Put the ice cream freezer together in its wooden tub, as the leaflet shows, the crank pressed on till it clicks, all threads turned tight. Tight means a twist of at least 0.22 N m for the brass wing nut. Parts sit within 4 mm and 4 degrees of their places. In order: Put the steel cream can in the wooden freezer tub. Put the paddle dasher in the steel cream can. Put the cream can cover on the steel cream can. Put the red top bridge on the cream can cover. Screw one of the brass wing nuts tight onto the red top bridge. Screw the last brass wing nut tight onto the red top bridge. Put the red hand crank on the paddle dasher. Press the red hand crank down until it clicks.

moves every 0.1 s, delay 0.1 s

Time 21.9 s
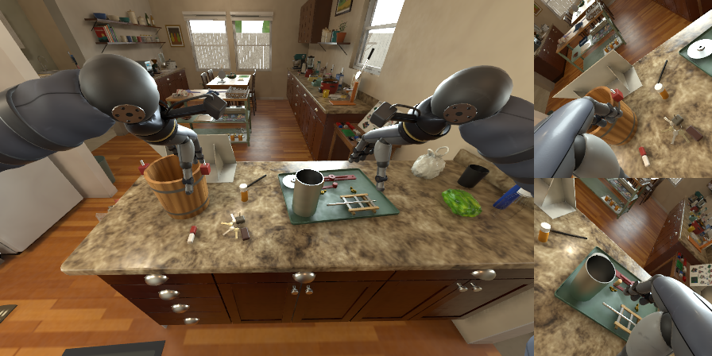C538 R561563340500600500487500599096t515488623i521606624m504606625r487607622l472604602e626555282 L458560333500600500512500401096t515512623i521394624m504394625r487393622l472396602e387534282

hold
B500500495
B500500483
B500500466
R503500499 L503500500 B500500450
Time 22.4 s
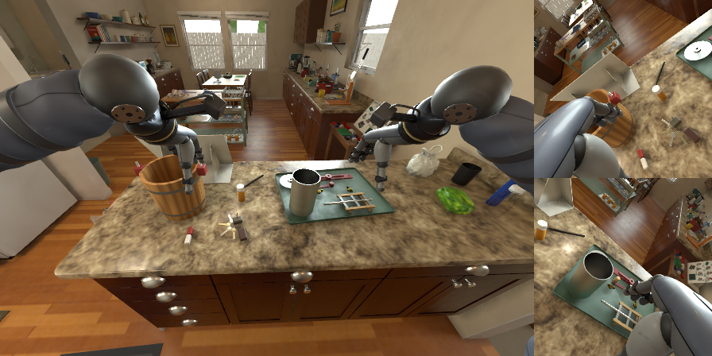C538 R561563340500600500487500599096t515488623i521606624m504606625r487607622l472604602e626555284 L458560333500600500512500401096t515512623i521394624m504394625r487393622l472396602e387534280

B500500439
B500500433
L501499500 B500500432
B500500436
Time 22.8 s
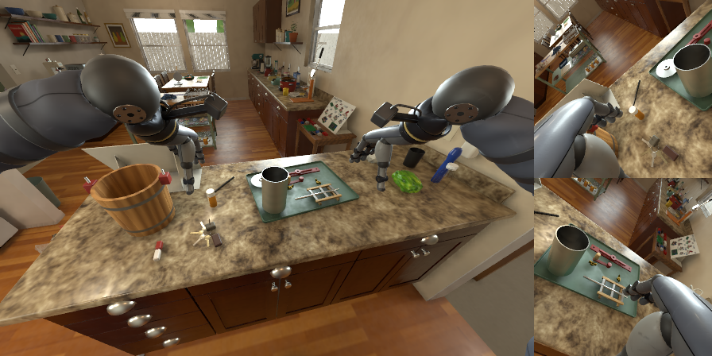C538 R562563340500600500487500599096t515488623i521606624m504606625r487607622l472604602e624555285 L458560333500600500512500401096t515512623i521394624m504394625r487393622l472396602e385534279

B500500445
B500500458
B500500473
L498500499
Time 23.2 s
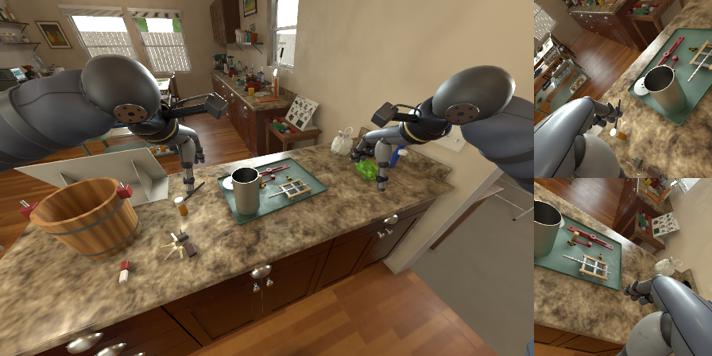C538 R561563340500600500487500599096t515488623i521606624m504606625r487607622l472604602e625555283 L458560333500600500512500401096t515512623i521394624m504394625r487393622l472396602e387534281

R497500501 L497500499
hold
hold
hold
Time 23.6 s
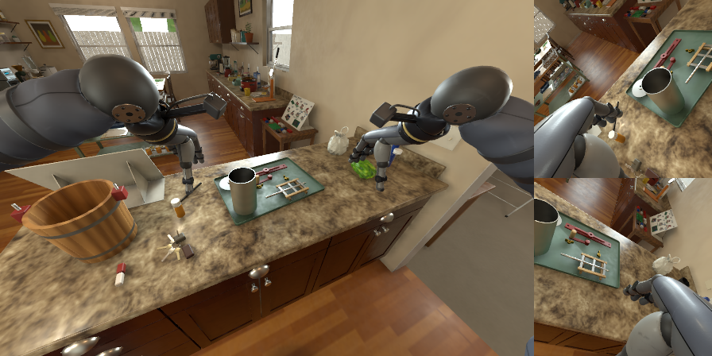C538 R561563340500600500487500599096t515488623i521606624m504606625r487607622l472604602e626555282 L458560333500600500512500401096t515512623i521394624m504394625r487393622l472396602e388534282

hold
hold
Lt500504499i500495498m500498499
Lt498512494i500491495m500491495r500495497l500498498
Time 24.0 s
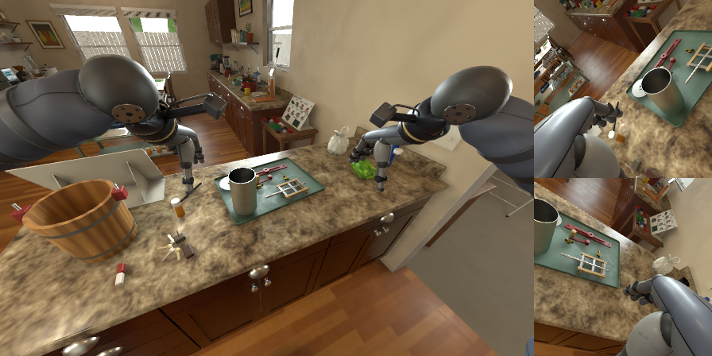C538 R561563340500600500487500599096t515488623i521606624m504606625r487607622l472604602e626555282 L458560333500600500512500401096t515512623i521394624m504394625r487393622l472396602e387534282

Lt501519489i500480487m500483489r500487492l499491494
Lt501519486i500480485m500482487r500483489l499487490
Lt502514489i500485488r500483487l497481483
Lt499507493i500493492m500491492
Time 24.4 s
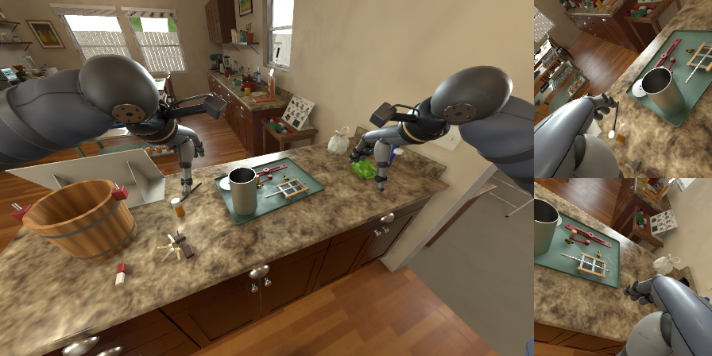C538 R561563340500600500487500599096t515488623i521606624m504606625r487607622l472604602e626555282 L458560333500600500512500401096t516532611i521375612m504376614r487379613l471386595e387534282

Lt497502497m500495496r500493494
Ll500497496
L501502503t500499500i500500501m500500501r500499499l500499499
L504509514m500500501
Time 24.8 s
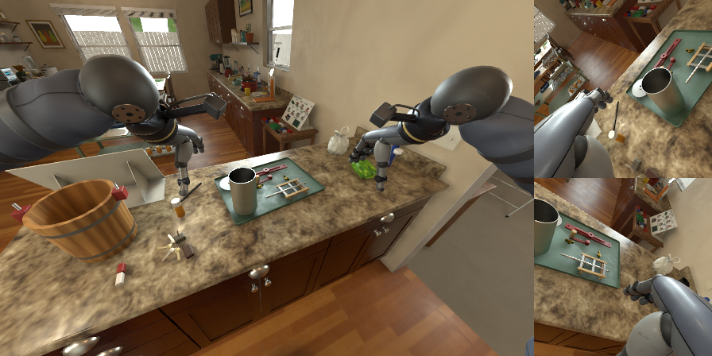C538 R561563340500600500487500599096t515488623i521606624m504606625r487607622l472604602e626555282 L458560333500600500512500401096t513536607i521371607m504370608r487370605l469376584e388534282

L508517527500501500500i500501501
L511524537500502500500
L513528543500503500500t501500500
L514529545500504500500
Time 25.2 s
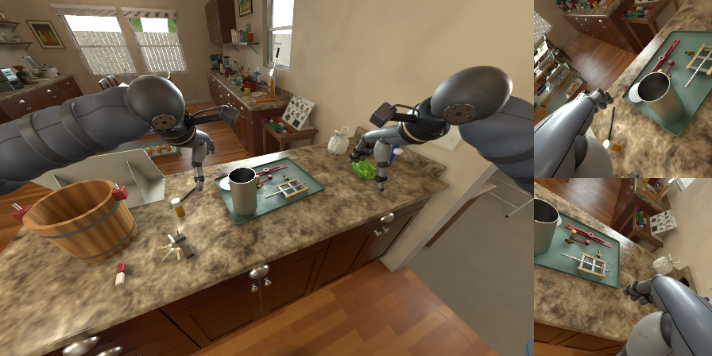C538 R561563340500600500487500599096t515488623i521606624m504606625r487607622l472604602e626555282 L462568346500600499510499401096t514535607i521371608m504370609r487370605l469375584e391538287

L514529544501504500500e521513518
L513529544501503500500e522513517
L513528544501503500500e523514516
L513529544501503500500
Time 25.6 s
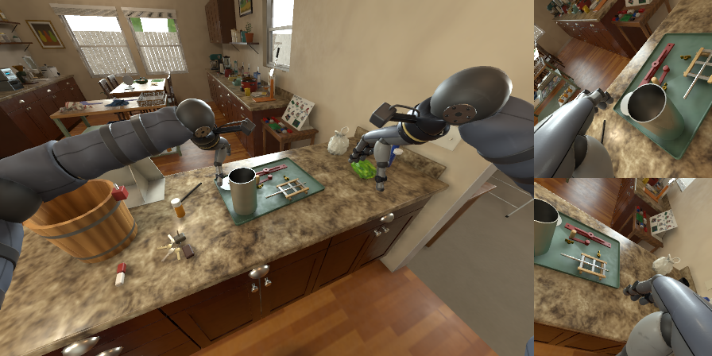C538 R561563340500600500487500599096t515488623i521606624m504606625r487607622l472604602e626555282 L467580365500600499505499400096t515535607i521371608m504370609r487370605l469375584e401544295

L514529545501503499500
L514529545501503500500
L513528543502503500500
L512524538
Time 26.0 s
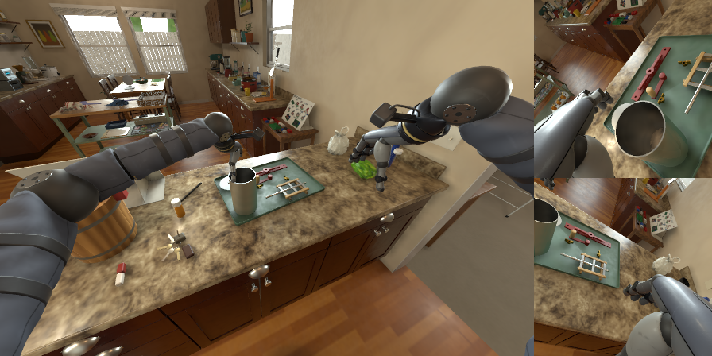C538 R561563340500600500487500599096t515488623i521606624m504606625r487607622l472604602e626555282 L473593384500600499500499400096t515535607i521371608m504370609r487370605l469375584e414551302

L509519530501501500500
L505510517501501500500
hold
hold
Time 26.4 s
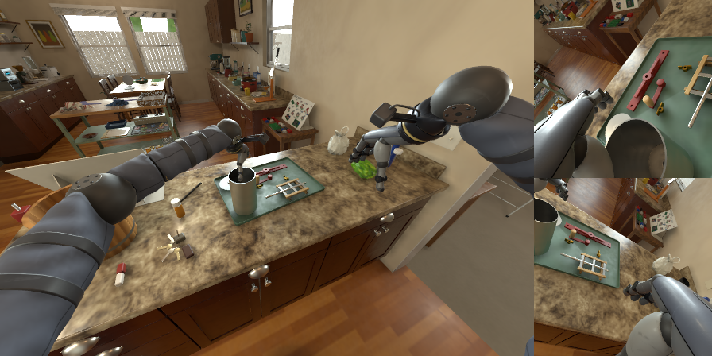C538 R561563340500600500487500599096t515488623i521606624m504606625r487607622l472604602e626555282 L477600395500600499498499400096t515535607i521371608m504370609r487370605l469375584e427556306

hold
hold
hold
L500500501
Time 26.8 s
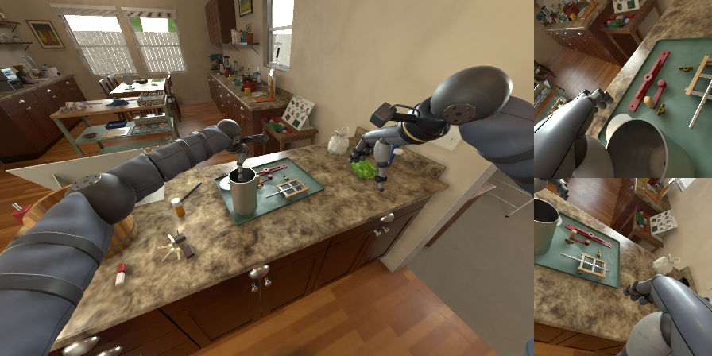C538 R561563340500600500487500599096t515488623i521606624m504606625r487607622l472604602e626555282 L477599395500600500498500400096t515535607i521371608m504370609r487370605l469375584e427556306

L500499501
hold
hold
hold
L501509500t500497504i500504504m500506505r500504504l502504505
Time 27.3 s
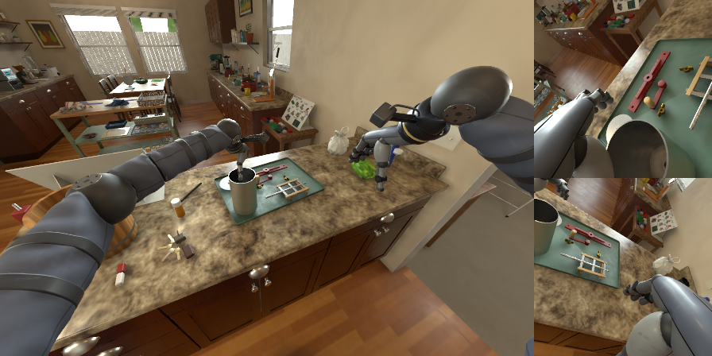C538 R561563340500600500487500599096t515488623i521606624m504606625r487607622l472604602e626555282 L477599395500600500498500400096t515535607i521371608m504370609r487370605l469375584e427556306

L501517500e499505499
L500522500t500496504i500505504m500506505r500504504l502505505
L500520500t500497503i500505504m500504503r500505504l501504504
L500518500t500497503
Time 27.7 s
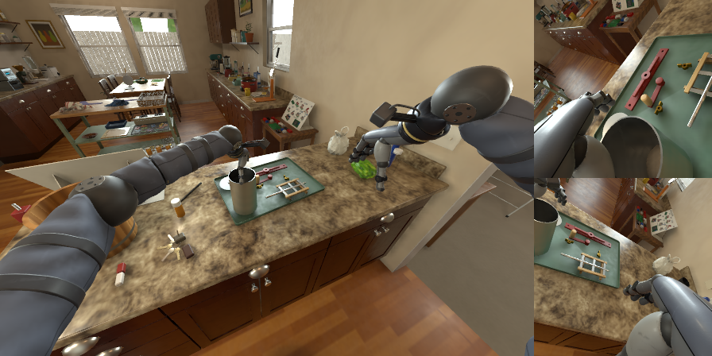C538 R561563340500600500487500599096t515488623i521606624m504606625r487607622l472604602e626555282 L477605395500600500498500400096t515532611i521375612m504376614r487374609l471380589e427557306

L500512500t500497502
L500507499t500499500m500501500
Lt500496502i500504502m500503501
Lt499500500i500501501m500501500
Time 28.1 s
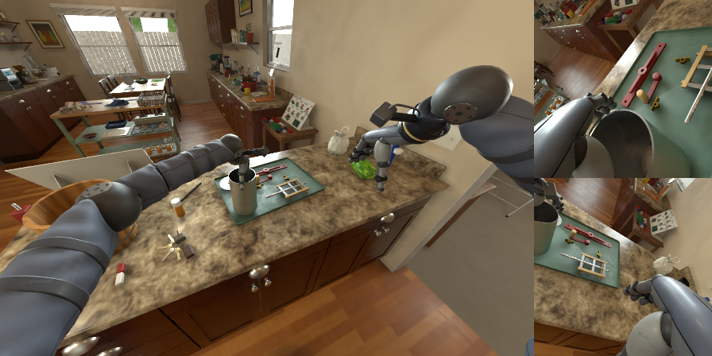C538 R561563340500600500487500599096t515488623i521606624m504606625r487607622l472604602e626555282 L477611395500600500498500400096t515529613i521379615m504378616r487378612l472382591e427561306

Lt500496502i500503501m500501500
Lt500501499i500498498m500498499
Li500498499
Lt485499500i501506504m500508505r499507506l497506506
Lt487488506i501506505m500513505r499516506
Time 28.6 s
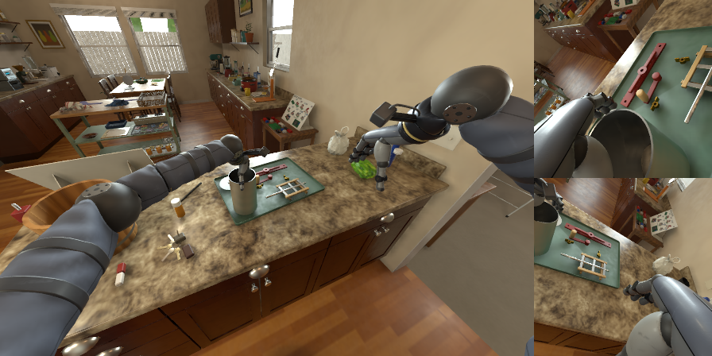C538 R561563340500600500487500599096t515488623i521606624m504606625r487607622l472604602e626555282 L477611395500600500498500400096t515527614i521379615m504379616r487378612l471382592e427561306

Lt489480508i501506504m500514504r499516506
Lt494477506i501502502m500515503r500517505
Lt497470505i501499501m499514503r500517503
Lt496466503m499515502r500517503
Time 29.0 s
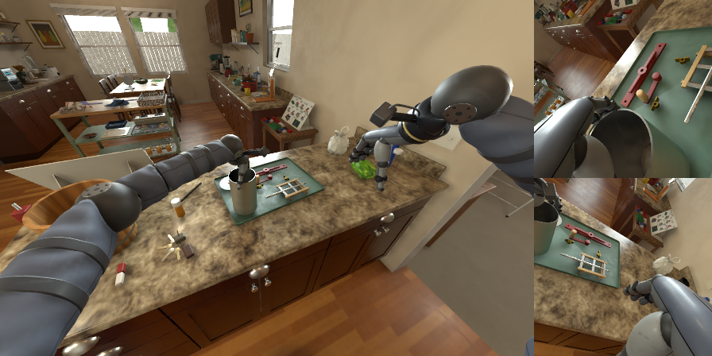C538 R561563340500600500487500599096t515488623i521606624m504606625r487607622l472604602e626555282 L477611395500600500498500400096t501514620i522386620m504390621r486394619l469388597e427561306

Lt496464503i500495498
Lt496466503i500493496
Lt497468503i500491495r502517502
Lt498468503i500495497
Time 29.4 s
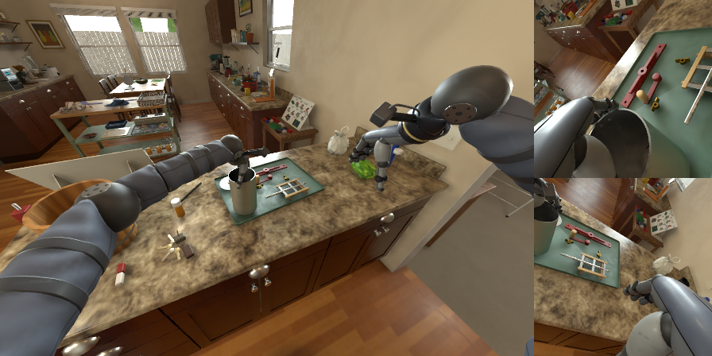C538 R561563340500600500487500599096t515488623i521606624m504606625r487607622l472604602e626555282 L477611395500600500498500400096t499510620i523379617m503390621r485393619l469388597e427561306

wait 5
L499500500
hold
hold
hold
L499491500
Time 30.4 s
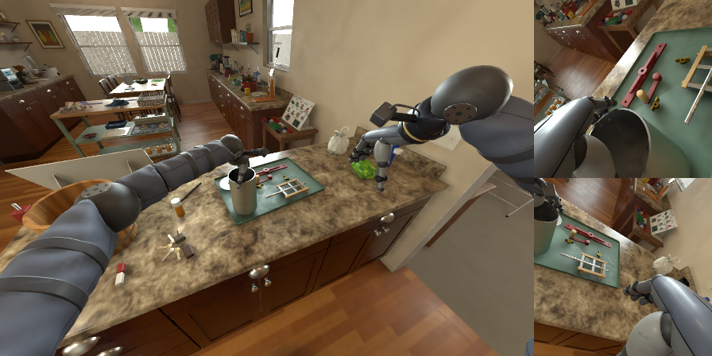C538 R561563340500600500487500599096t515488623i521606624m504606625r487607622l472604602e626555282 L477611395500600500498500400096t499510620i523375615m503389621r485393619l469388597e427561306

L499481499
L498468499
L494460497
L485454494e486477496
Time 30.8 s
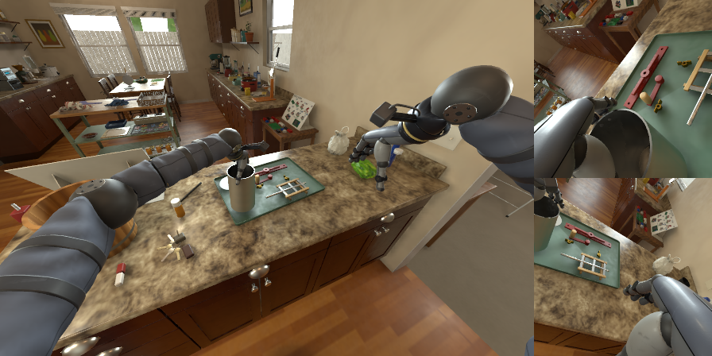C538 R561563340500600500487500599096t515488623i521606624m504606625r487607622l472604602e626555282 L476604395500600500498500400096t499509620i523375615m503389621r485393619l469388597e426558306

L475454491500499500500e477475492
L465455488500498500500
L458456486500498500500
L453460484500498500500
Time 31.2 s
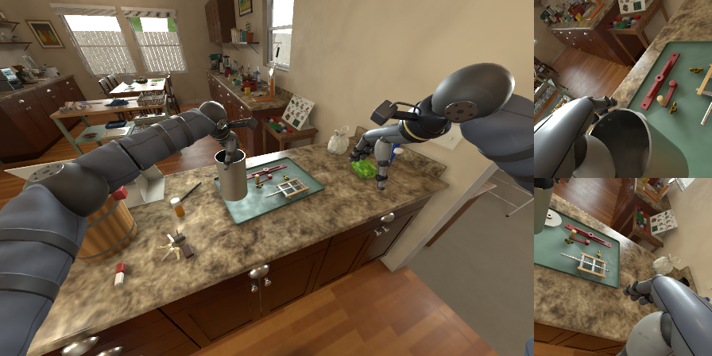C538 R561562340500600500487500599096t515488623i521606624m504606625r487607622l472604602e626555282 L466585392500600500500500400096t499509620i523375615m503389621r485393619l469388597e417548303

L451462484
L451465483499498500500e467485479
L450468482
L448470482500498500500
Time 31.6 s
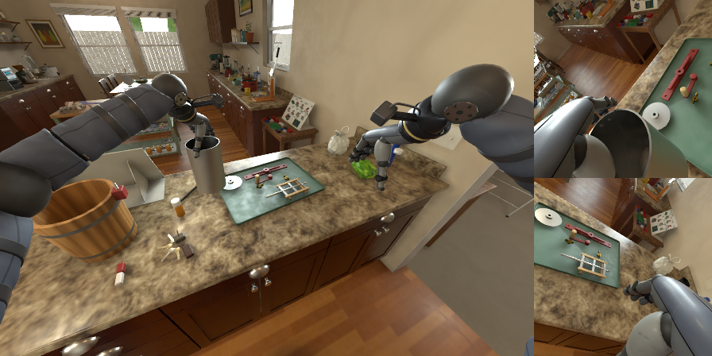C538 R561563340500600500487500599096t515488623i521606624m504606625r487607622l472604602e626555282 L446569385501600500503500400096t499509620i523375615m503389621r485393619l469388597e402542295

L447471482500498500500
L446473482500498501500
L446474482500498501500e477491476
L446476482499497500500
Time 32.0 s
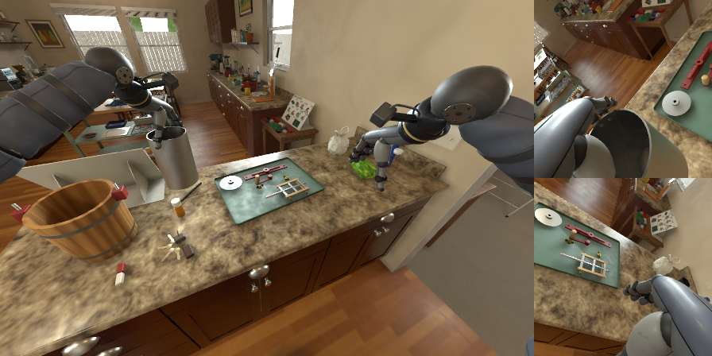C538 R561563340500600500487500599096t515488623i521606624m504606625r487607622l472604602e626555282 L423557377500600501505501400096t499509620i523375615m503389621r485393619l469388597e390539286

L445477481
L444479481500498500500
L444481481500498501500
L443484480500498501500
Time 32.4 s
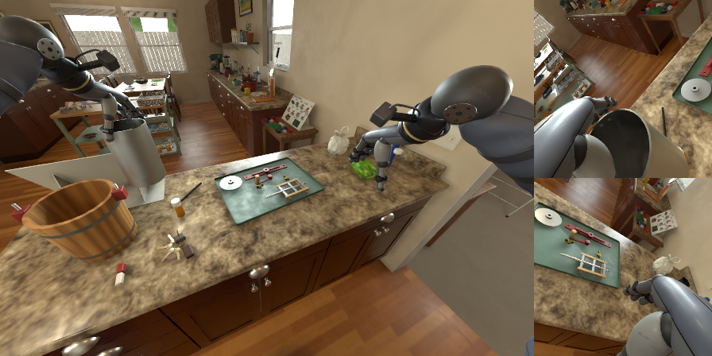C538 R561563340500600500487500599096t515488623i521606624m504606625r487607622l472604602e626555282 L398548369501600500509500400096t499509620i523375615m503389621r485393619l469388597e382537276

L443485480500498500500e489495483
L442488480500497500500e491494485
L443492481e493496487
L443499481500498501500e493500488
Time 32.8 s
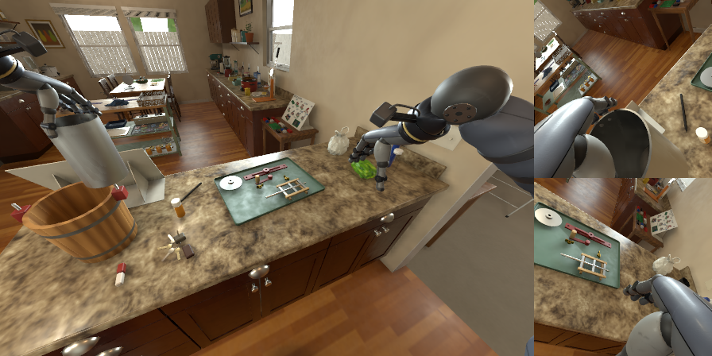C538 R561563340500600500487500599096t515488623i521606624m504606625r487607622l472604602e626555282 L373542361501600500512500401096t499509620i523375615m503389621r485393619l469388597e377535269

L445507481e493504489
L455520485500499501500e491509488
L468529489500499500500
L483529494500499500500
